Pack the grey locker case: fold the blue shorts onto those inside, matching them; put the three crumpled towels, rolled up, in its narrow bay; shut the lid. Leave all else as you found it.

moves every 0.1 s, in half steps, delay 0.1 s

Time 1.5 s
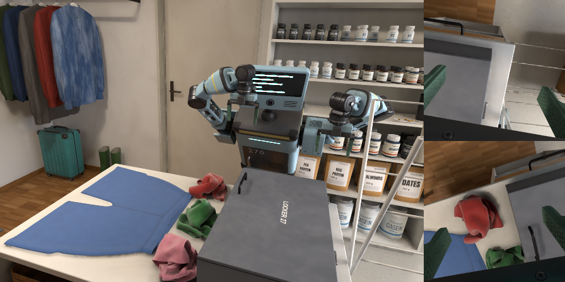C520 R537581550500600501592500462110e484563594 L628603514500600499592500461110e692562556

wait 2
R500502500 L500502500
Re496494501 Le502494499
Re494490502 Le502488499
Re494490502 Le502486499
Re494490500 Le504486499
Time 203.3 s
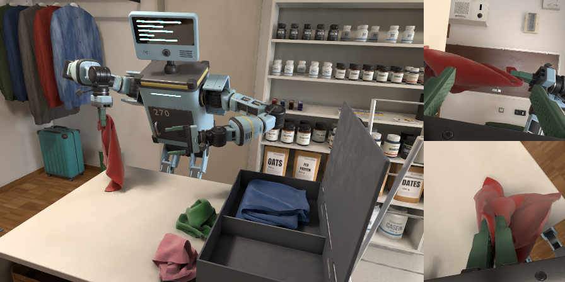C520 R384586539501599486430510570005e329538603 L454598522401510490488402515090e575577564

R520462479498466507500
R518464479498466507500
R516466478499466509500
R516466478499466509500
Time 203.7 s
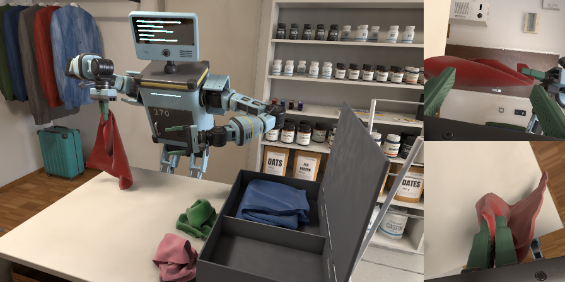C520 R388578534499599485414507550005e335535599 L454598522401510490488402515090e575577564

R517468480498466507500
R515470482498466507500
R515470482498466507500
R515472482499466509500
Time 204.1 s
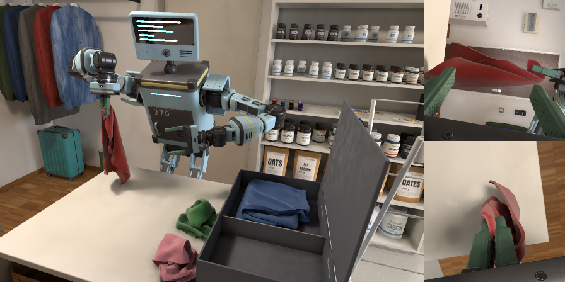C520 R392571530498599483404502527005e340532596 L454598522401510490488402515090e575577564

R513476483499468509500
R511478484498468507500
R510478486498468507500
R509482489498468507500e514488498
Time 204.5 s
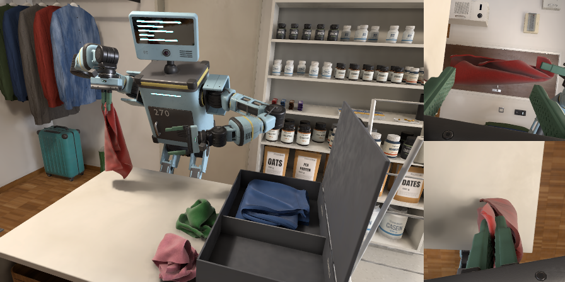C520 R395566526496598482400496502005e345530593 L454598522401510490488402515090e575577564

R507486489498470507500
R508488491500470506500
R508490491500470506500
R506492492500470506500
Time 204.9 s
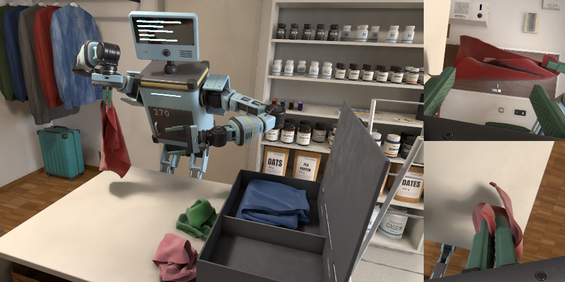C520 R396563524496598480403492479005e348529592 L454598522401510490488402515090e575577564

R506492494502470506500
R506490494502472506500
R506492494501472508500
R504494494501472508500
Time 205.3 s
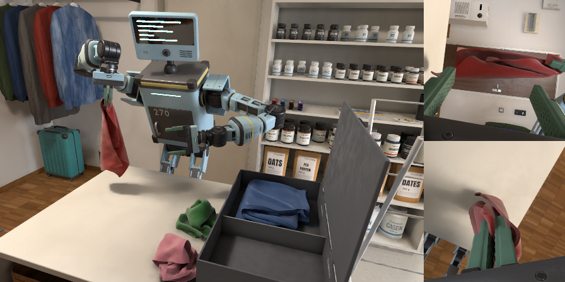C520 R398561522496598480410488459005e350529590 L454598522401510490488402515090e575577564

R504494494502472506500
R504494494502472506500
R504494494502474506500
R503494497502474506500
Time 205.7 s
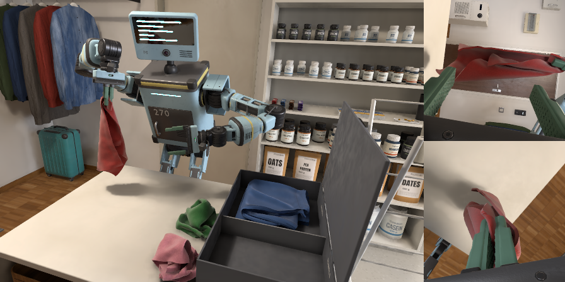C520 R399560521495598480421484441005e352528589 L454598522401510490488402515090e575577564

R503494497501474504500
R503496497501474504500
R503496497502474506500
R503496497500474506500
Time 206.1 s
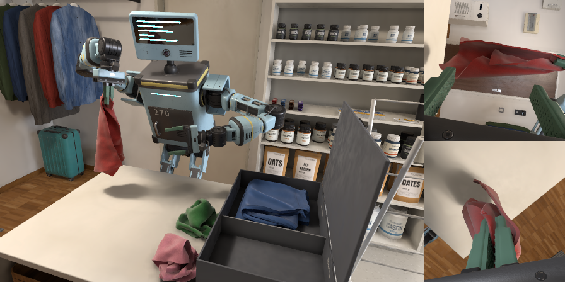C520 R399559520496598480434482427005e353529588 L454598522401510490488402515090e575577564

R503496497500476506500
R501498497502476506500
R499498498502476506500
R499498498501476504500
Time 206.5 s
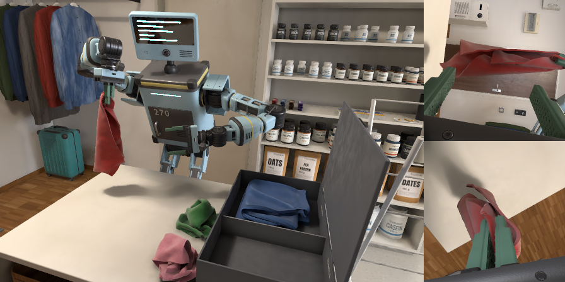C520 R400558520495598480450481416005e355529588 L454598522401510490488402515090e575577564

R500500500501476504500
R500500500
R500498500499496503500
hold
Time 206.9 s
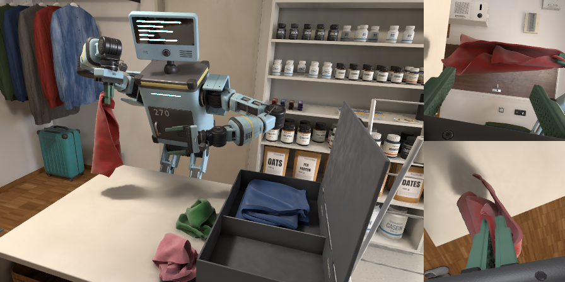C520 R400558520496598480461480410005e355529587 L454598522401510490488402515090e575577564

R500500500500498500500
hold
R500500500
hold
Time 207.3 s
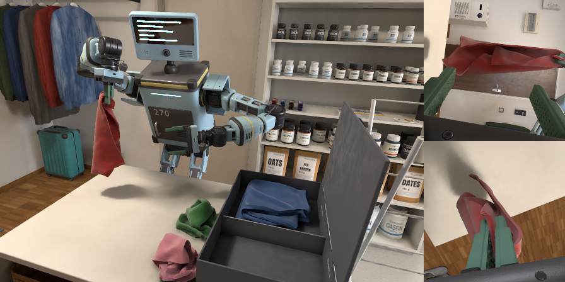C520 R400558520496598480462480410005e355529587 L454598522401510490488402515090e575577564

hold
hold
hold
hold
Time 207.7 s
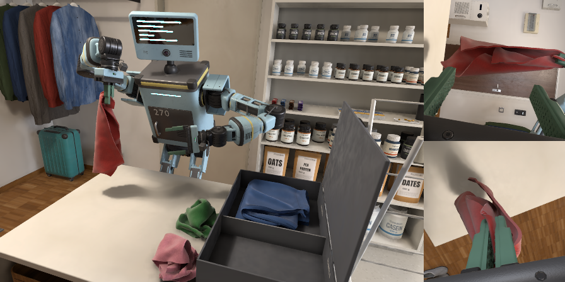C520 R400558520496598480462480410005e355529587 L454598522401510490488402515090e575577564

hold
hold
hold
hold
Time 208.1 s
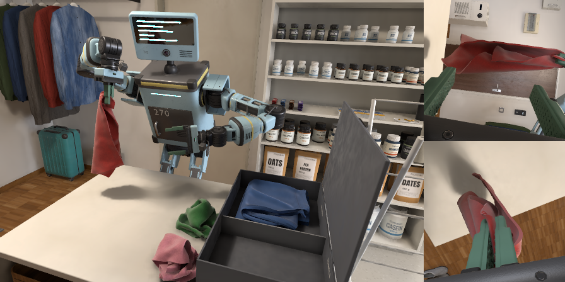C520 R400558520496598480462480410005e355529587 L454598522401510490488402515090e575577564

hold
hold
hold
hold
